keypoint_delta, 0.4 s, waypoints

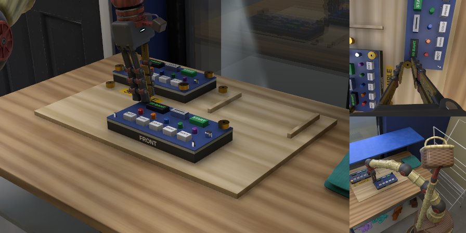R -89 514 1254, 12 99 -2, -57 5 -82, 22. Base. Camera 589, -1 42 91, 100 3 0

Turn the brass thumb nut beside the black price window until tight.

R499500499511498470491502535 B500500500
